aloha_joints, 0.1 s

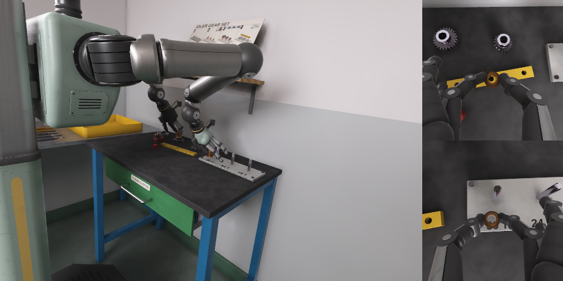R joints 102 33 -120 120 -63 -40 -98, 566 -160 840, 60 -5 -80, 1 -100 6, 15, tips 0 -19 145, 23 77 145, 0 14 146, -23 78 145. L joints 106 21 -113 119 -69 -32 -90, 556 55 893, 60 -6 -80, -11 -99 -2, 15, tips 0 18 145, 23 -82 143, 0 -15 147, -23 -81 143. Torso joints 664. Base. Camera -204 -759 1153, 76 59 -25, 63 -77 11
[1.852, 0.360, -1.967, 2.082, -1.205, -0.558, -1.568, 0.12, 0.000, 0.018, 0.145, 0.023, -0.082, 0.143, 0.000, -0.015, 0.147, -0.023, -0.081, 0.143, 1.783, 0.567, -2.102, 2.095, -1.102, -0.695, -1.708, 0.12, 0.000, -0.019, 0.145, 0.023, 0.077, 0.145, 0.000, 0.014, 0.146, -0.023, 0.078, 0.145, 0.664, 0.000, 0.000, 0.000]

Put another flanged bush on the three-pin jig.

[1.852, 0.360, -1.967, 2.083, -1.206, -0.558, -1.567, 0.00, 0.000, 0.012, 0.143, 0.023, -0.082, 0.143, 0.000, -0.008, 0.144, -0.023, -0.082, 0.143, 1.788, 0.605, -2.110, 2.103, -1.089, -0.698, -1.732, 0.01, 0.000, -0.013, 0.143, 0.023, 0.077, 0.145, 0.000, 0.005, 0.143, -0.023, 0.078, 0.145, 0.664, 0.000, 0.000, 0.000]
